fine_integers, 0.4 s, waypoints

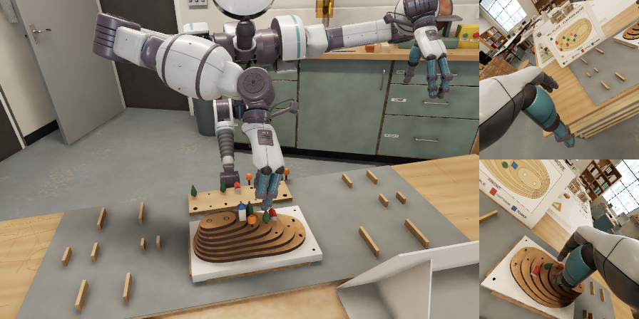R 899 -93 924, 3 -18 -98, 100 0 3, 17, tips 21 32 153, 23 84 155, 9 55 92. L 605 474 1041, 0 0 -100, -100 0 0, 119, tips 21 14 152, 30 -130 154, 6 -130 154. Base. Camera 1500 -213 1393, -85 10 -51, 15 99 -6
89867,-9348,92428,21148,21110,-1512,1716,2092,3179,15341,2291,8411,15482,862,5460,9151,60518,47450,104069,-22174,22211,14,11900,2140,1354,15193,2990,-12960,15360,578,-13011,15448,0,0,0

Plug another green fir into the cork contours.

76983,-15240,90310,22846,19585,-1907,1766,2107,3141,15341,2287,8409,15478,862,5475,9315,60472,47422,104101,-22169,22204,22,11900,2135,1349,15194,2993,-12958,15361,576,-13008,15449,5,-5,0
